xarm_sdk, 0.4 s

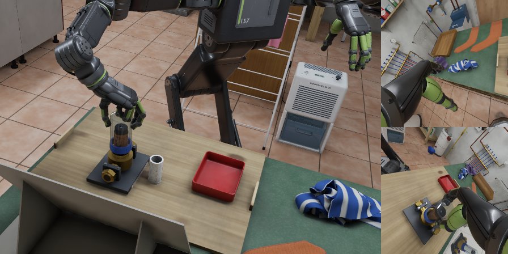R 398 -580 177, 1 1 -100, 28 96 1, 49, tips 16 15 124, 24 80 125, 6 78 125, -10 43 56, -22 42 51. L 505 -11 363, 0 0 -100, -100 0 0, 96, tips 15 12 123, 21 -106 124, 4 -106 125, -13 -107 122, -28 -104 102. Base. Camera 1204 -847 777, -71 41 -57, 42 90 12
right.set_servo_cartesian([397.7, -580.0, 176.6, 179.4, 0.4, 163.7])
right.set_gripper_position(433)
right.move_thumb(15.6, 15.3, 124.1)
right.move_index(23.8, 80.0, 125.2)
right.move_middle(5.8, 78.4, 125.1)
right.move_ring(-10.0, 43.1, 55.9)
right.move_little(-21.9, 41.9, 50.6)
left.set_servo_cartesian([505.4, -11.5, 363.3, 179.8, 0.1, -90.0])
left.set_gripper_position(850)
left.move_thumb(15.0, 12.0, 123.1)
left.move_index(21.1, -105.6, 124.2)
left.move_middle(4.0, -106.2, 125.3)
left.move_ring(-12.6, -106.9, 121.5)
left.move_little(-28.1, -104.4, 102.2)
base.move(0.0, 0.0, 0.0)

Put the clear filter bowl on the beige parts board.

right.set_servo_cartesian([397.5, -579.4, 228.3, 179.4, 0.5, 163.6])
right.set_gripper_position(304)
right.move_thumb(17.5, 37.5, 120.0)
right.move_index(22.9, 66.3, 123.3)
right.move_middle(5.9, 67.7, 122.9)
right.move_ring(-10.2, 42.6, 55.7)
right.move_little(-21.3, 41.5, 50.9)
left.set_servo_cartesian([505.1, -11.5, 363.3, 179.8, 0.1, -90.0])
